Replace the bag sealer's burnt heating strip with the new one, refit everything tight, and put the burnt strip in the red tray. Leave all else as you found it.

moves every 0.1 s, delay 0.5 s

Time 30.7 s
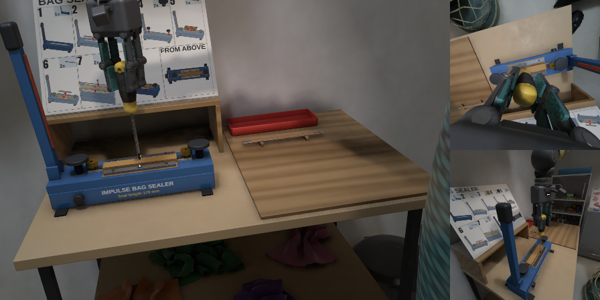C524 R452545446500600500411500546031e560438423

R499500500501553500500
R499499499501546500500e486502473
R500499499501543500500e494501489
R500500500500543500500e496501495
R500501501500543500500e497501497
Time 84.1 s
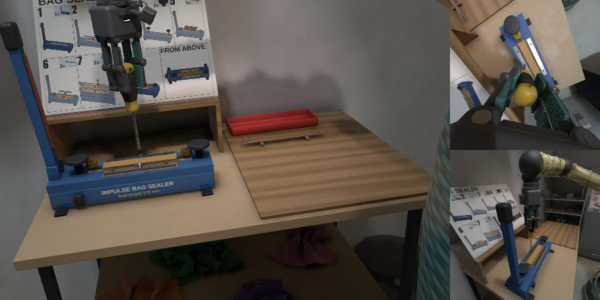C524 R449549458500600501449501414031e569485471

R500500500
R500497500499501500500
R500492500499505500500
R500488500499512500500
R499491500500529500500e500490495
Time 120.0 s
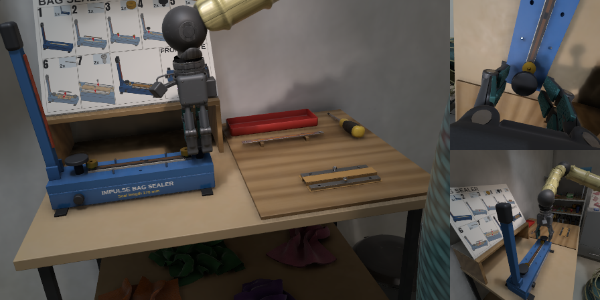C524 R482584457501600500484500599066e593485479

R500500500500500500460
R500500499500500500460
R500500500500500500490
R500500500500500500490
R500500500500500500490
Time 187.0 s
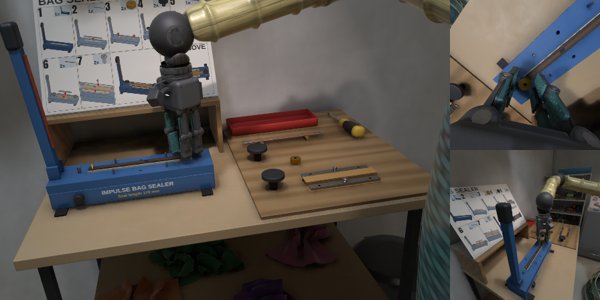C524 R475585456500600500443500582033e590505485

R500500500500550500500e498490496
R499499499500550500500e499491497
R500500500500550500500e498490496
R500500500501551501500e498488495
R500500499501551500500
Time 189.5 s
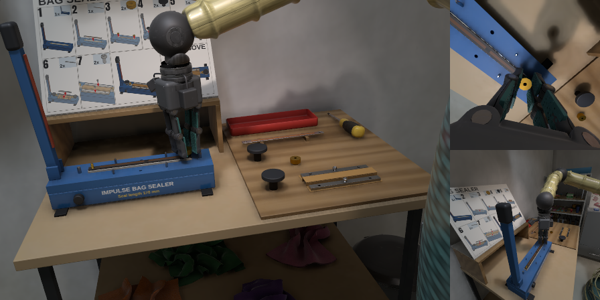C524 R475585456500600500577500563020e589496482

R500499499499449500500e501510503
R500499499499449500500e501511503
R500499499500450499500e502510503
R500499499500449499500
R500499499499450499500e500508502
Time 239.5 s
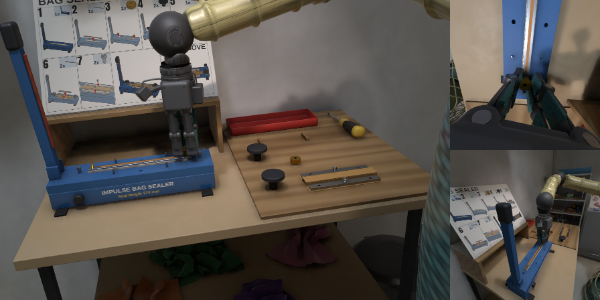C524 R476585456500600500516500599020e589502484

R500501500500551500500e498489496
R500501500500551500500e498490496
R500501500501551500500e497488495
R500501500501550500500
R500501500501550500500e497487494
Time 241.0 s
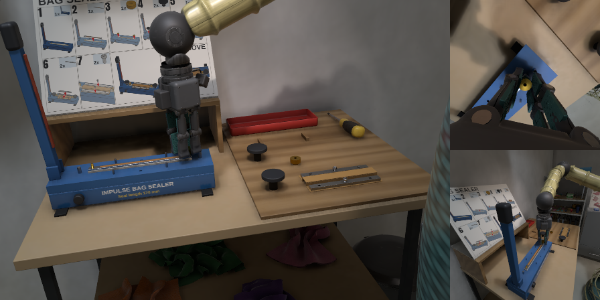C524 R476585456500600499556500417020e586486478

R500500500500448499500
R500500499500448499500e500511504
R499499499500449500500e502513505
R500500500500451500500e503513505
R500500500500450500500
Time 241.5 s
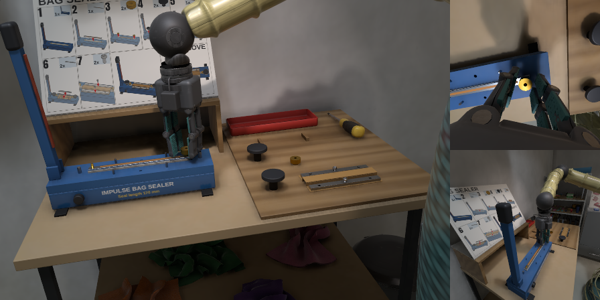C524 R475586456500600499597500476033e588492480

R500500500500450500500e501510503
R499499499500450499500
R500500499500451499500e501510503
R500499499500451500500
R500500500500450500500e501510503
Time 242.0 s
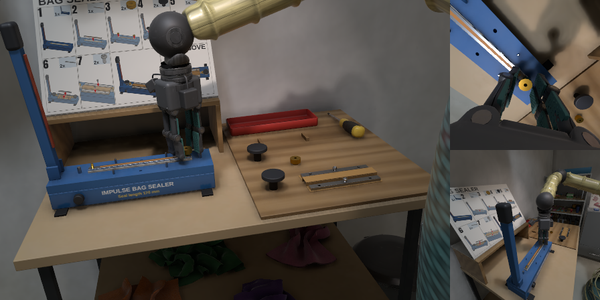C524 R476586456500600500574500567033e589499483

R500500500500450500500
R500501500500450499500e502509503
R500499500500451499500
R500499499500451500500e500509502
R500500499500450500500
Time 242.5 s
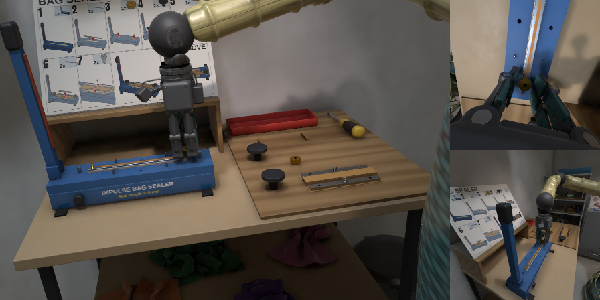C524 R476585456500600500488500599033e590504485

R500501500500450499500e500509502
R500499500500450499500
R500500500499450500500e501508502
R500499499499450500500e501509502
R500500500500451500500
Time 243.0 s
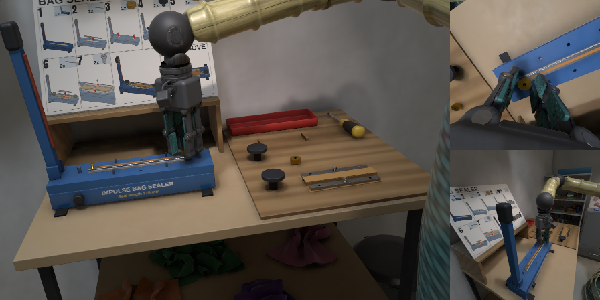C524 R475585456500600500412500547033e590508486

R500500500500451500500e500506501
R500499499500450500500e501508502
R500500499500451500500
R499500500500455499467e499506501
R499500499500489500500
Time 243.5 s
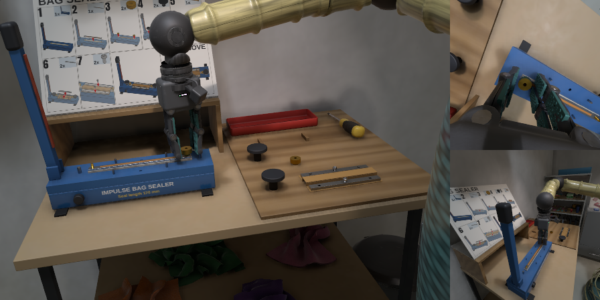C524 R476585456500600500411500455033e591512487

R500500499500528500500e499496499
R500500499500546500500e500495499
R500500499500550500500
R500500499501550500500e500494499
R500500499501550500500
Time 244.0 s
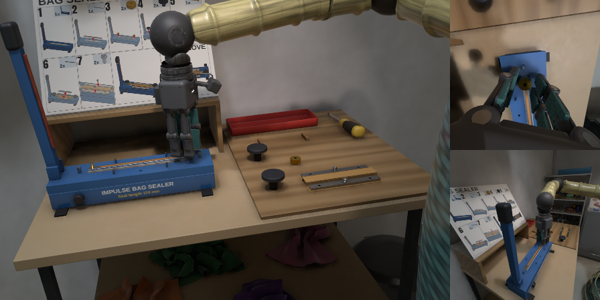C524 R476585456500600500482500402028e591516488

R500500499500550501500e501494499
R500500499500550501500e500495499
R500500499500550500500e500495499
R499500499500550500500
R499500499500549500500e499493498
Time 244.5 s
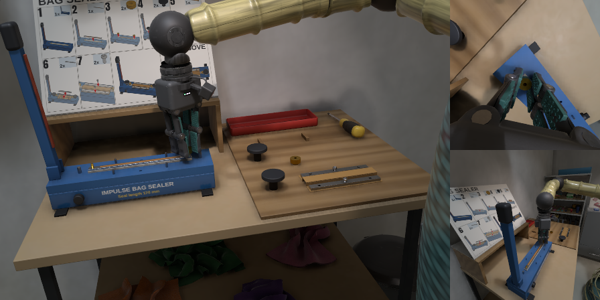C524 R476585456500600500419500441020e591513487

R499500499501549501500
R500500499501550501500e499493498
R500500499500550500500
R499500500500550501500e499493498
R499500499501549501500e499494498
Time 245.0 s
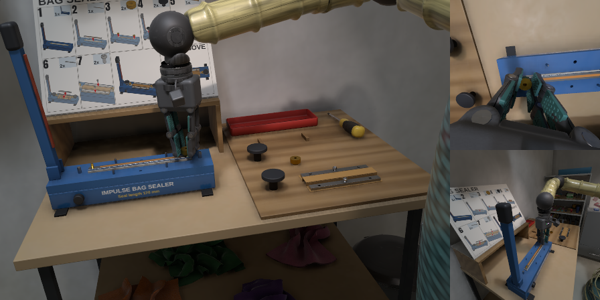C524 R476585456500600500405500532020e590509486

R499500499500550500500
R499500499500550500500e499490497
R499500499501550501500e499493498
R499500500501550501500
R499500500501549500500e498489496
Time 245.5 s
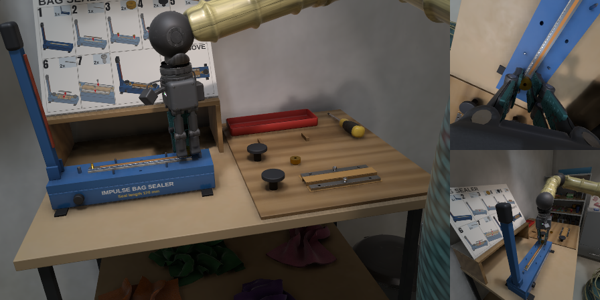C524 R476585456500600500471500596020e590505485

R499500500500550500500e499491497
R499500500500550501500e499489496
R499500500501550500500e498489496
R499500500501550500500
R499500499501550501500e498488495
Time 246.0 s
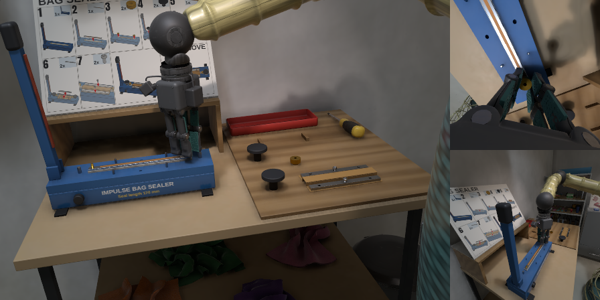C524 R476585456500600500562500579020e589500484

R499500499501552501500
R500500500501552501500e497487494
R500500500501551500500
R500500500500536501500e498490495
R499500500501514501500
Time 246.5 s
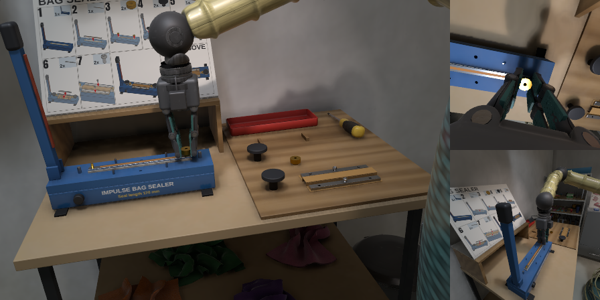C524 R476585456500600499600500495020e588494481

R500500500501503500500
hold
R499500500500499500513
R499500499500484500500e501506503
R500500499500463500500e503512506
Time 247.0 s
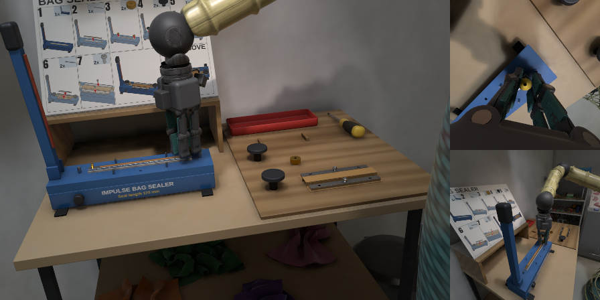C524 R476585456500600499558500419020e587487478

R500500500500451500500e503515507
R500500500500447500500
R500500500500448500500e503512505
R500499499500450500500e503514506
R500500500500450500500e502513505
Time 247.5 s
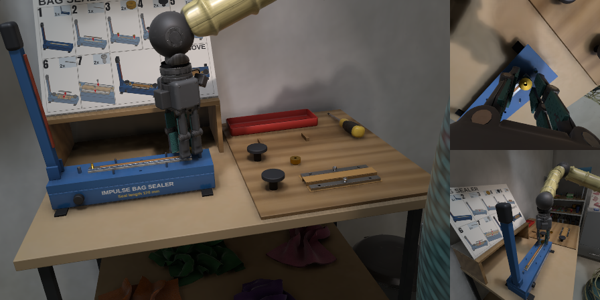C524 R475585456500600499564500423033e587488478

R500500500500450499500e501511504
R500500500500451499500
R500500499500450500500e502511504
R500500499500450500500
R500500500500450500500e501510503
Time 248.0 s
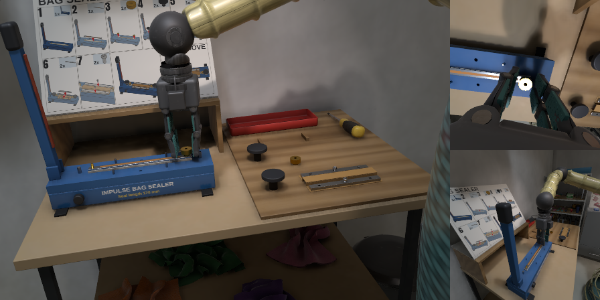C524 R475585456500600499600500508033e589495482

R500500500500451500500e502512504
R500500499500451499500
R499499500500451499500e499508502
R499500499500450500500
R500500500500450500500e502510503
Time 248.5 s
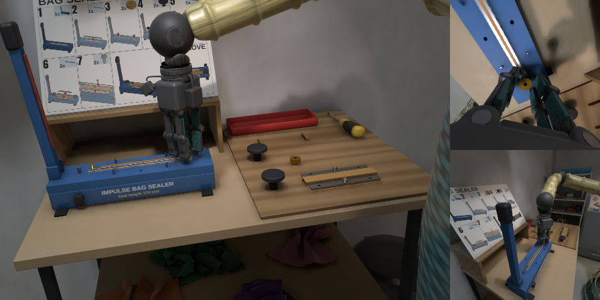C524 R476585456500600500550500586033e589500484

R501499500500450500500
R500500500500450500500e500509502
R500500500500450499500
R500500500500451499500e500508502
R499499499500450500500
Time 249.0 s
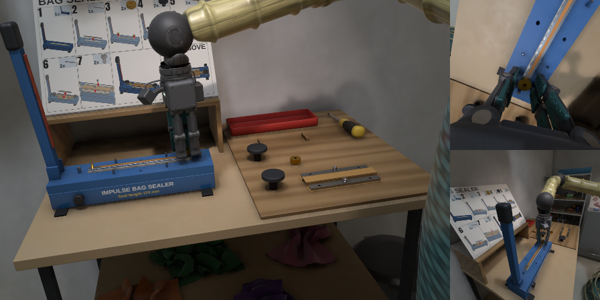C524 R475586456500600500459500591033e590505485

R500501499500450500500e501508502
R500500499500450500500e501509502
R500500500500450499500
R500500500500451499500e499507501
R500499499499450500500
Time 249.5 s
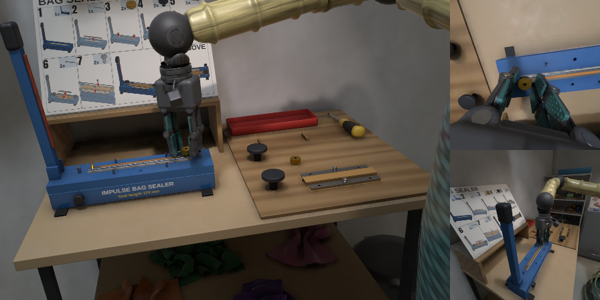C524 R476585456500600500402500519033e590510486

R500500500499450500500e503507502
R500499500500451500500e499507501
R500500499500474500467
R500500499500514500500
R500500500500541500500e499495499
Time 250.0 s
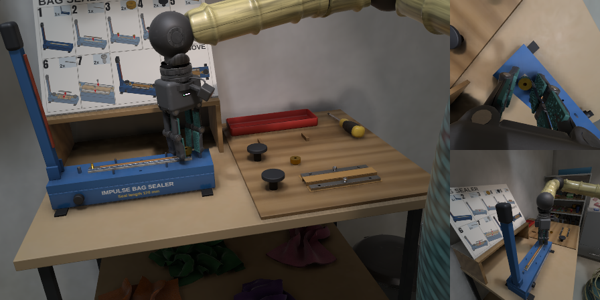C524 R476585456500600501428500430033e590513487

R500500499500549500500e499496499
R500499499500550500500e499495499
R500500499501550500500
R500500499501549500500e498492498
R499500500500550500500e499497499
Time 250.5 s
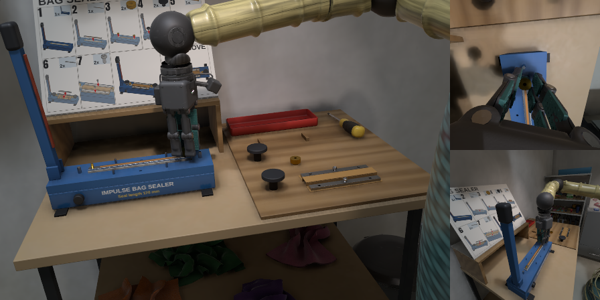C524 R476585456500600500471500404020e591515488

R500499500500550500500
R500500500501550501500e499493498
R500500499501550501500
R499500499500550500500e498493498
R499500499500549500500e500495499
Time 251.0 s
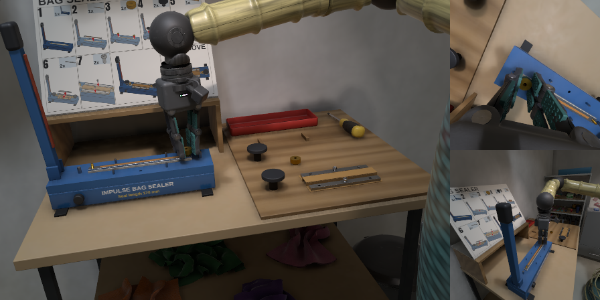C524 R476585456500600500405500468020e591512487

R500500500501549501500
R500500500501549501500e500492498
R500500500501550500500
R499500499501550500500e499492498
R499500499501550501500
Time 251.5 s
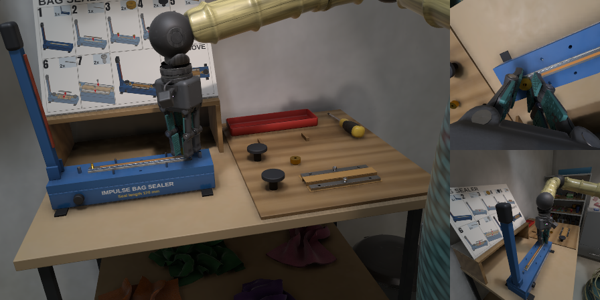C524 R476585456500600500420500560020e590508486

R499500499501549501500e499491497
R500500499501549500500
R500500499500550500500e498492497
R500500499500550500500
R499500499501549500500e498489496
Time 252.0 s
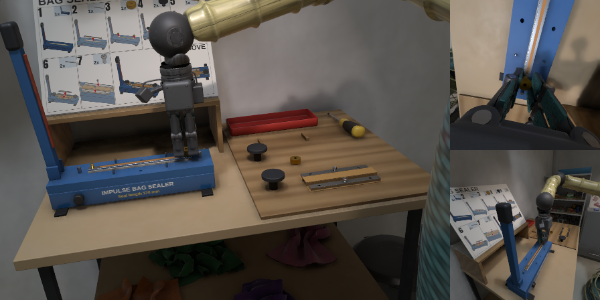C524 R476586456500600500502500600020e590504485

R499500499501550500500e497490496
R499500499500550501500e499490496
R500500499500551501500e498490496
R500500499501551501500
R500500499501551501500e497486494
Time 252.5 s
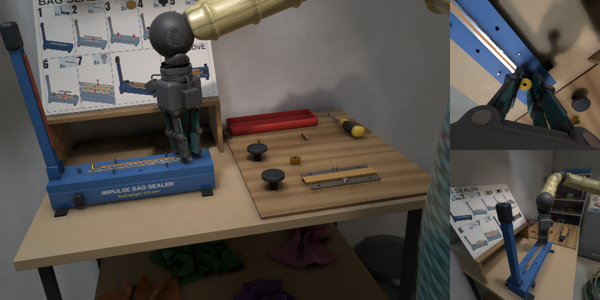C524 R476586456500600500582500557020e589498483

R499500499500552500500e497488494
R499500499500544500500e498490495
R499500499500524500500
hold
hold
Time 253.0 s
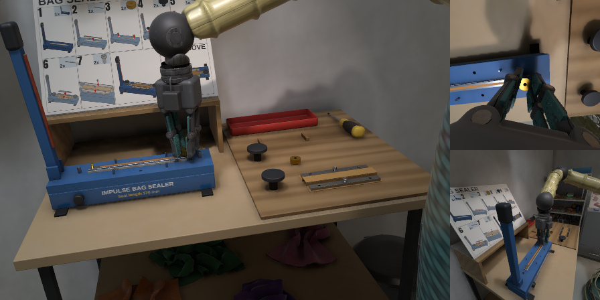C524 R476586456500600500593500464020e588492480

R500500499500477500513e502505503
R499500499500455500500e503512506
R499499499500448500500e504515507
R500499500500447500500e504515507
R501500501500448500500
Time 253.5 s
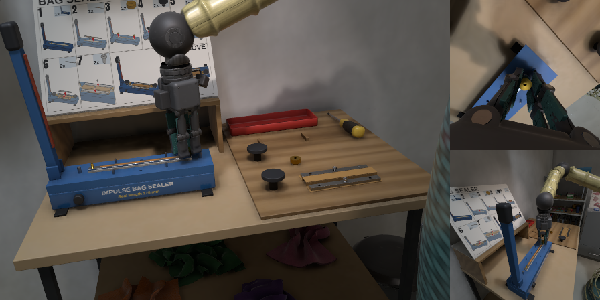C524 R476586456500600500556500417020e587487478

R500500500500450500500e502512505
R500500499500450499500e502514505
R500500500500450499500
R500500500500451500500e501512504
R500499499500450500500
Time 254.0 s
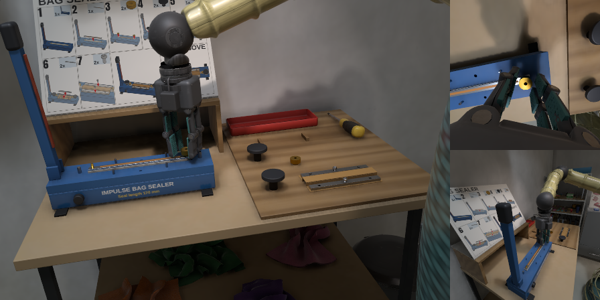C524 R475585456500600500597500476033e588493481

R500500500500451499500e500510503
R499500500500451499500
R499500500500450499500e501510503
R500499499500451500500
R501500499499450500500e502510503
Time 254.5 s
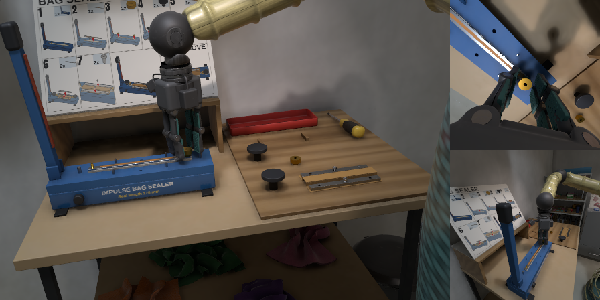C524 R476585456500600500575500566033e589499483

R500500500500450500500e501510503
R500500500500451499500e501510503
R500500499500451499500
R500500500500450500500e501507502
R500499500500450500500
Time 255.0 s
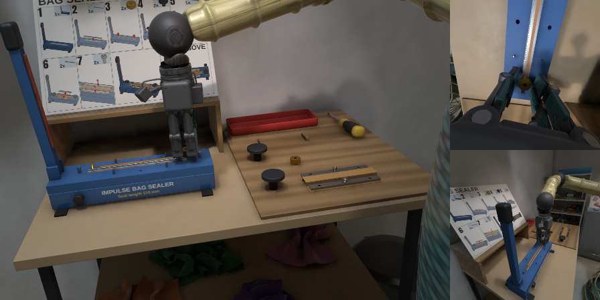C524 R475585456500600500490500599033e590504485

R500500500500450500500e501508502
R500500499500450500500
R500500500500451499500e501509502
R499499500500451499500
R500501500500451500500e500507501
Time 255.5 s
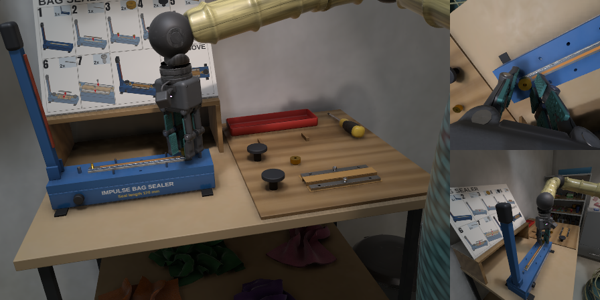C524 R476585456500600500413500549033e590509486

R500500499500450500500e502508502
R500500499500450500500
R499499500500451499500e500505501
R500499499500454499467
R500500499500485500500e501504501
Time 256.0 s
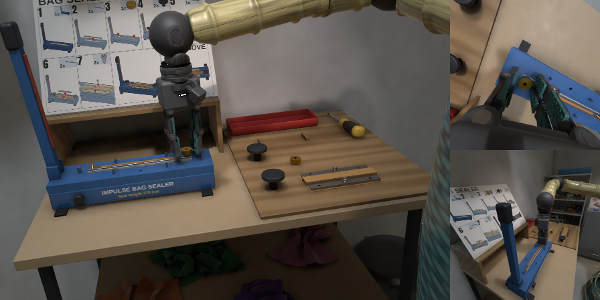C524 R476585456500600500410500457033e590512487

R500500500500525500500
R500500500500545500500e499495499
R500500500500550500500
R500500500500550501500e501494499
R500500499500550501500e500496499
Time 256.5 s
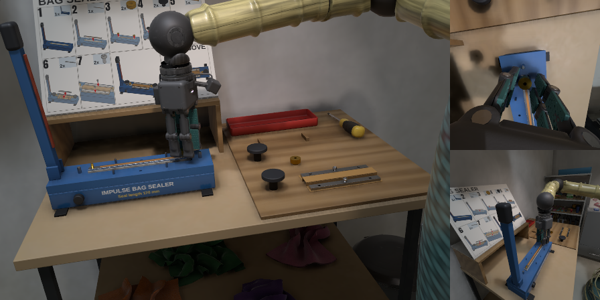C524 R476585456500600500481500402031e591516488

R500500499500550501500e500495499
R500500499500549500500e500495499
R500500499500549500500
R500500499501550501500e499493498
R499500499501550500500
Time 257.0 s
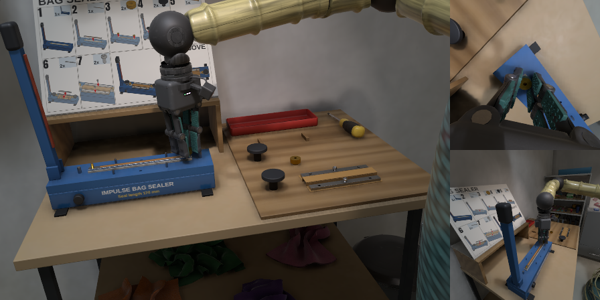C524 R476585456500600500420500440020e591513487

R499500500500550500500e498493498
R499500499500550501500e500495499
R500500500500550501500
R500500500500550501500e500492498
R499500499501550500500e499494498
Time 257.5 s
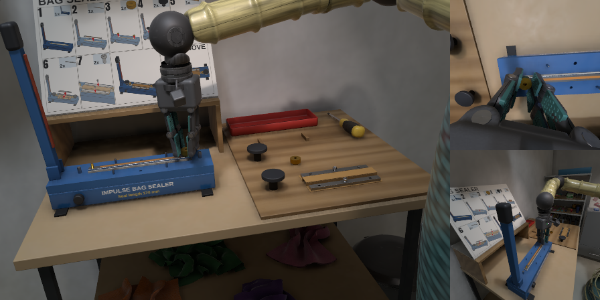C524 R476585456500600500405500530020e590510487

R499500499501550500500
R499500499501550501500e498491497
R499500500501549501500
R499500500500549500500e498491497
R499500500500550500500e498492497
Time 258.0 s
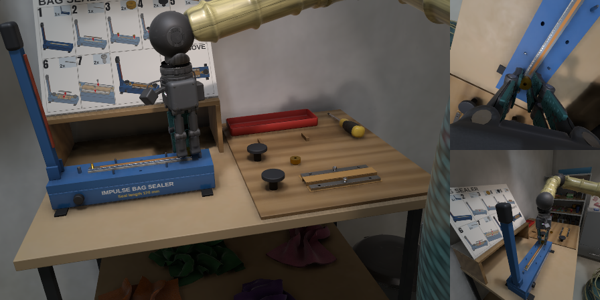C524 R476585456500600500470500595020e590505485

R499500499501549500500e499491497
R499500499501550500500
R499500499501550501500e498489496
R499500500501550501500
R499500500500550501500e498490496
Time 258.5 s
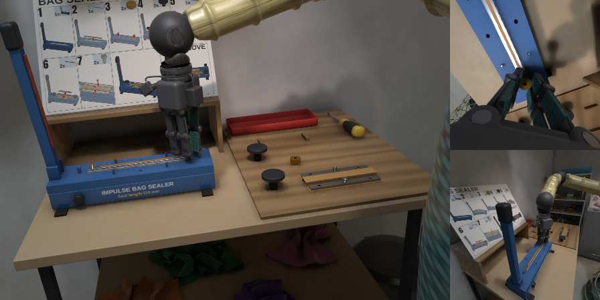C524 R476585456500600500561500580020e589501484

R499500500500552501500
R499500500500552501500e498487494
R499500499501552501500e498489495
R499500499501538501500
R499500499500517500500
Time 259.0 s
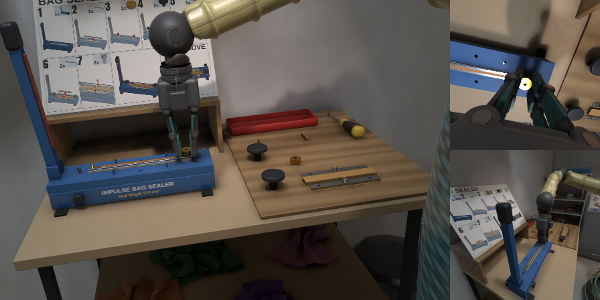C524 R476585456500600500600500497020e588494482

hold
hold
R500500500500477500513e502507503
R500500500500455500500e503513506
R500500500500448500500e503515507
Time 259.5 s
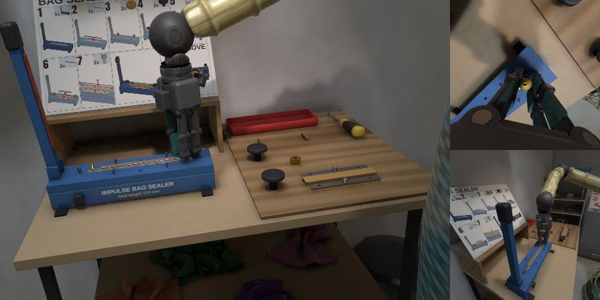C524 R476585456500600500559500419020e587488479

R500500500500448500500
R500500499500449500500e502513505
R499500499500450500500
R500501500500450499500e501514505
R500499500500450499500
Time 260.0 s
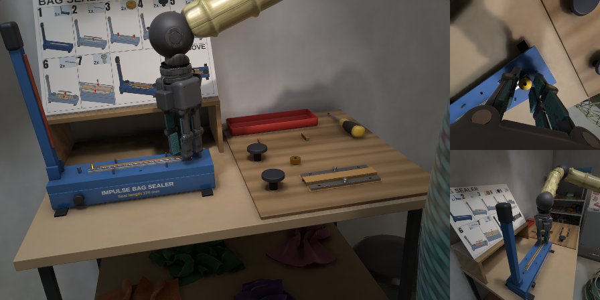C524 R475585456500600500580500440033e587491480

R500500499499450500500e502511504
R500499500500450500500e502511504
R500500500500451500500
R500501499500451499500e501510503
R499499499500451499500
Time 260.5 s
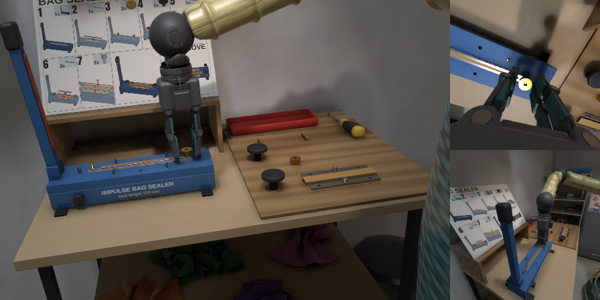C524 R475585456500600500594500533033e589497483

R500500500500451500500e502509503
R500500500500450500500e502510503
R500500500500450499500e502509503
R500499500500450500500
R500500499500450500500e501508502
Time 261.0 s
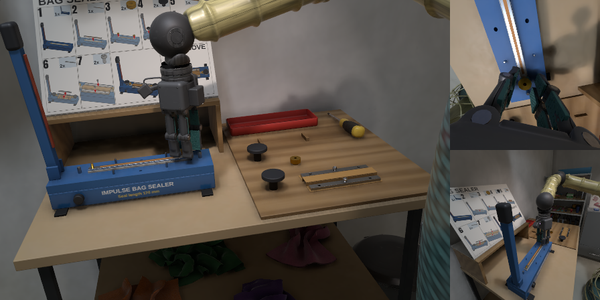C524 R476585456500600500527500596033e590503485

R500500499500451499500
R500500500500451499500e500508502
R499499500500451500500
R500500500500450500500e501508502
R500500500500450500500
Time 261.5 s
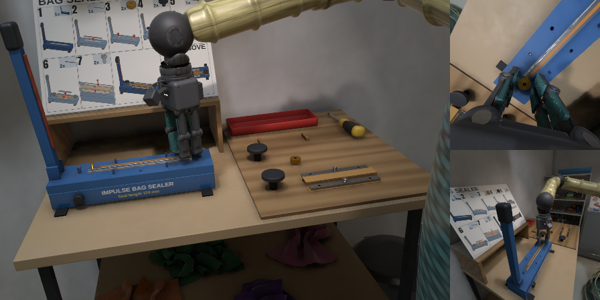C524 R475585456500600500437500578033e590507486

R500500499500450499500e502508502
R500500499500450499500
R500500499499451500500e502508502
R500499500499451500500
R500500500500450500500e500506501
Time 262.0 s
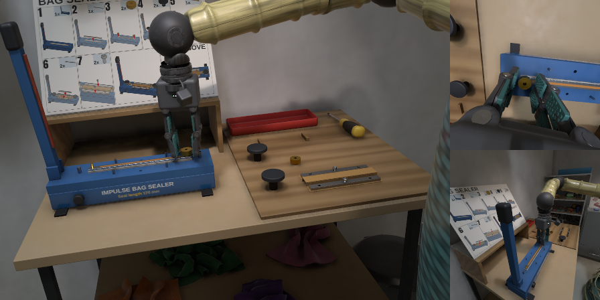C524 R476585456500600500400500494033e590511487

R499500499500453500467
R500500499500484500500e499503500
R500500500500524500500
R500500500500544500500e499496499
R500500500501549500500e498496499
